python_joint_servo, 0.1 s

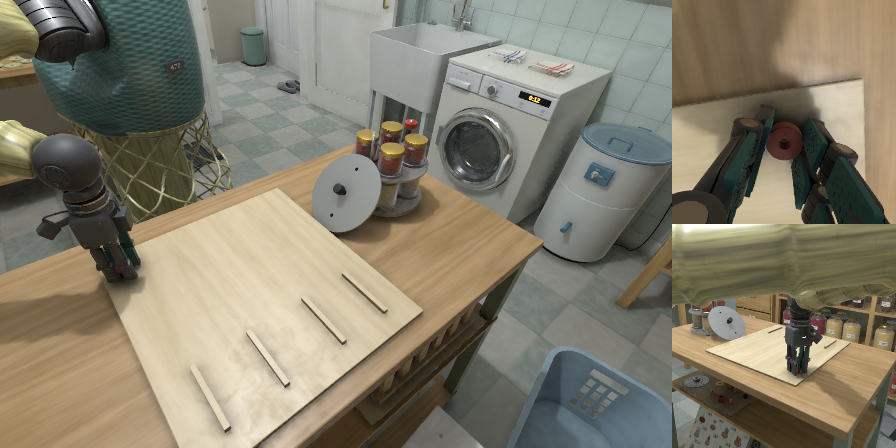R joints 135 75 29 121 90 70 -9, 571 -456 32, 1 0 -100, -75 66 0, 27. Torso joints 631. Base. Camera 1171 -624 565, -41 64 -65, 82 57 3
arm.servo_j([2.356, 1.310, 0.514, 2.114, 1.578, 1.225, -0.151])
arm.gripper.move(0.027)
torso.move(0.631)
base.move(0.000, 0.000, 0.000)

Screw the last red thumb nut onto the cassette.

arm.servo_j([2.364, 1.297, 0.524, 2.117, 1.596, 1.233, -0.161])
arm.gripper.move(0.020)
